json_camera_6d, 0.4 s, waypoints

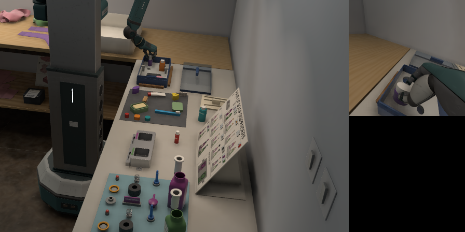R -144 -357 2456, -5 54 84, 99 12 -2, 6, tips 15 32 124, 15 61 125, 7 45 63. Base. Camera 1026, 10 -86 -51
{"arm": {"position": [-0.144, -0.357, 2.456], "rotation": [0.109, -0.835, 0.539, 0.993, 0.117, -0.019], "gripper": 0.006, "thumb": [0.015, 0.032, 0.124], "index": [0.015, 0.061, 0.125], "middle": [0.007, 0.045, 0.063]}, "base": [0.000, 0.000, 0.000]}

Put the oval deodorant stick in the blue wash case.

{"arm": {"position": [-0.144, -0.357, 2.456], "rotation": [0.111, -0.835, 0.539, 0.992, 0.123, -0.014], "gripper": 0.017, "thumb": [0.015, 0.024, 0.124], "index": [0.015, 0.069, 0.125], "middle": [0.007, 0.043, 0.066]}, "base": [0.001, 0.000, 0.000]}
